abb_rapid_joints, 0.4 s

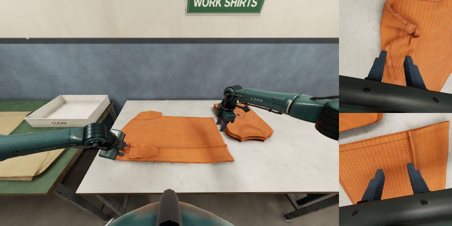R joints 90 38 -106 67 -83 76 -63, 571 -286 924, 0 0 -100, -100 -1 0, 43. L joints 79 61 -101 122 -124 63 147, 435 220 901, 36 -9 -93, 90 -21 37, 33. Torso joints 432. Base. Head 0 38. Camera 116 0 1372, 79 0 -61, 0 -100 0
T_ROB_R: MoveAbsJ [90.5,38.4,-105.9,67.3,-83.3,75.8,-62.5], vmax, fine, tool0;
T_ROB_R: g_MoveTo 43.3;
T_ROB_L: MoveAbsJ [79.2,60.7,-100.6,122.0,-123.9,63.0,146.9], vmax, fine, tool0;
T_ROB_L: g_MoveTo 33.1;
Set_torso [431.7];
Set_base [0.0,0.0,0.0];
Set_head [-0.1,37.9];

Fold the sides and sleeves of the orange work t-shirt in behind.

T_ROB_R: MoveAbsJ [90.5,38.4,-105.9,67.4,-83.4,75.8,-62.4], vmax, fine, tool0;
T_ROB_L: MoveAbsJ [68.2,63.8,-102.8,128.7,-151.2,55.1,158.5], vmax, fine, tool0;
T_ROB_L: g_MoveTo 29.1;
Set_base [0.1,0.0,0.0];
